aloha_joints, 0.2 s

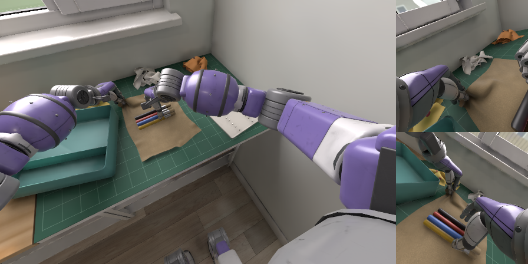R joints 78 28 -66 92 30 -61 50, 591 -34 46, 6 10 -99, 97 23 8, 57, tips 15 11 124, 21 83 125, 4 83 125, -13 83 122. L joints 88 22 -72 51 67 -29 10, 715 88 30, 14 -23 -96, -93 30 -21, 0, tips 20 -42 126, 22 -54 127, 6 -41 122, -13 -47 122. Torso joints 429. Base. Head -23 56. Camera 152 -28 499, 51 -22 -83, -40 -92 0
[1.537, 0.380, -1.256, 0.886, 1.177, -0.505, 0.181, 0.00, 0.020, -0.042, 0.126, 0.022, -0.054, 0.127, 0.006, -0.041, 0.122, -0.013, -0.047, 0.122, 1.357, 0.488, -1.147, 1.606, 0.526, -1.071, 0.867, 0.59, 0.015, 0.011, 0.124, 0.021, 0.083, 0.125, 0.004, 0.083, 0.125, -0.013, 0.083, 0.122, 0.429, 0.000, 0.000, 0.000, -0.409, 0.983]

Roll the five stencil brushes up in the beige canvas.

[1.533, 0.382, -1.256, 0.891, 1.171, -0.501, 0.186, 0.00, 0.020, -0.082, 0.106, 0.019, -0.028, 0.115, 0.005, -0.038, 0.120, -0.013, -0.047, 0.122, 1.404, 0.451, -1.172, 1.516, 0.615, -1.091, 0.834, 0.83, 0.015, 0.000, 0.124, 0.021, 0.095, 0.125, 0.004, 0.095, 0.125, -0.013, 0.095, 0.122, 0.429, 0.000, 0.000, 0.000, -0.409, 0.983]
